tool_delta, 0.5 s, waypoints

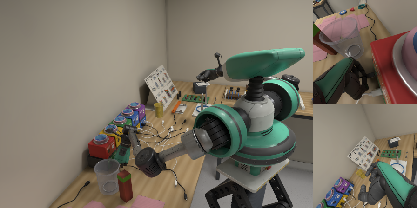R 235 533 1458, -88 47 -5, 3 16 99, 16, tips 17 25 107, 17 69 108, 7 44 74, -10 40 66, -21 39 60. L -252 871 1055, -27 91 31, 19 -26 95, 0, tips 15 -38 106, 19 -52 108, 7 -46 62, -10 -43 56, -22 -42 51. Base. Camera 895, -2 43 90, 100 4 0

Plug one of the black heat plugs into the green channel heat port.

R500501502500500500501t500500500m500500500r500500500l500500500 L511501503500500500500t504487493i503514491m500500500r500500500l501501501 B500500500
